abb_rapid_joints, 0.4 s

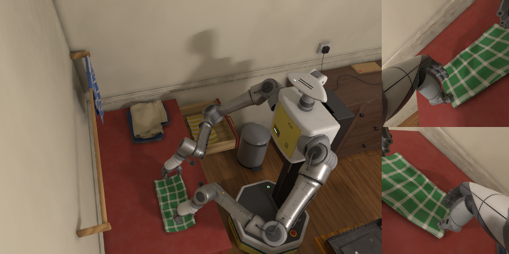R joints 44 29 -51 97 26 -81 55, 685 -100 872, -9 -1 -100, 99 9 -9, 44, tips 14 21 134, 25 81 135, 6 81 135, -11 81 131. L joints 46 39 -57 100 32 -74 59, 683 148 872, -9 1 -100, -99 10 9, 45, tips 14 -20 134, 25 -81 135, 6 -82 135, -11 -82 131. Torso joints 764. Base. Camera 866 840 2328, -19 -65 -74, -96 28 0
T_ROB_R: MoveAbsJ [43.6,29.1,-50.6,97.3,26.3,-80.8,55.5], vmax, fine, tool0;
T_ROB_R: g_MoveTo 43.8;
T_ROB_R: Set_thumb [13.7,20.8,134.4];
T_ROB_R: Set_index [25.1,81.0,135.3];
T_ROB_R: Set_middle [6.5,80.8,135.3];
T_ROB_R: Set_ring [-11.2,81.5,131.3];
T_ROB_L: MoveAbsJ [46.0,39.2,-56.8,100.5,32.3,-74.5,59.2], vmax, fine, tool0;
T_ROB_L: g_MoveTo 45.1;
T_ROB_L: Set_thumb [13.5,-20.1,134.4];
T_ROB_L: Set_index [24.9,-81.0,135.3];
T_ROB_L: Set_middle [6.3,-81.8,135.2];
T_ROB_L: Set_ring [-11.2,-81.8,131.4];
Set_torso [764.4];
Set_base [0.0,0.0,0.0];

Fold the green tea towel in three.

T_ROB_R: MoveAbsJ [41.6,29.5,-50.6,101.3,28.0,-84.7,56.0], vmax, fine, tool0;
T_ROB_R: g_MoveTo 57.9;
T_ROB_R: Set_thumb [12.4,13.4,134.4];
T_ROB_R: Set_index [24.9,88.4,135.3];
T_ROB_R: Set_middle [6.4,88.5,135.4];
T_ROB_R: Set_ring [-11.2,89.0,131.2];
T_ROB_L: MoveAbsJ [44.4,39.9,-57.1,104.4,34.1,-78.0,59.9], vmax, fine, tool0;
T_ROB_L: g_MoveTo 59.1;
T_ROB_L: Set_thumb [12.3,-12.7,134.4];
T_ROB_L: Set_index [25.0,-88.5,135.4];
T_ROB_L: Set_middle [6.4,-88.9,135.3];
T_ROB_L: Set_ring [-11.4,-89.4,131.3];
